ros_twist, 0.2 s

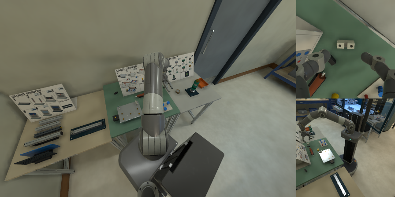R 444 -558 84, 0 1 -100, -99 -14 0, 60, tips 0 -43 176, 30 125 157, 0 41 178, -30 122 159. Base. Head -45 53. Camera -8 103 883, 42 -43 -80, -71 -70 0

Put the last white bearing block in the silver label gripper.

twist: {linear: {x: -0.001, y: -0.008, z: -0.013}, angular: {x: 0.00, y: 0.00, z: 0.00}}
gripper: {position: 0.060}
thumb: {thumb_x: 0.000, thumb_y: 0.000, thumb_z: 0.000}
index: {index_x: 0.000, index_y: 0.000, index_z: 0.000}
middle: {middle_x: 0.000, middle_y: 0.000, middle_z: 0.000}
ring: {ring_x: 0.000, ring_y: 0.000, ring_z: 0.000}
cmd_vel: {linear: {x: 0.000, y: 0.000}, angular: {z: 0.00}}
head: {pan: 0.00, tilt: 0.00}
